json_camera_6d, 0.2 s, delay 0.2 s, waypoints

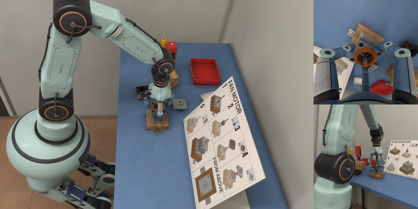R 7 16 1214, -5 66 75, -6 -75 65, 62, tips 0 -37 145, 36 19 147, -34 18 146. Base. Camera 998, 7 -67 -74
{"arm": {"position": [0.007, 0.016, 1.214], "rotation": [-0.997, 0.007, -0.078, -0.057, -0.754, 0.655], "gripper": 0.062, "thumb": [0.000, -0.037, 0.145], "index": [0.036, 0.019, 0.147], "middle": [-0.034, 0.018, 0.146]}, "base": [0.000, 0.000, 0.000]}

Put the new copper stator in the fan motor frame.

{"arm": {"position": [0.007, 0.016, 1.215], "rotation": [-0.997, 0.007, -0.078, -0.057, -0.754, 0.655], "gripper": 0.047, "thumb": [0.000, -0.028, 0.143], "index": [0.013, 0.011, 0.139], "middle": [-0.012, 0.011, 0.139]}, "base": [0.000, 0.000, 0.000]}
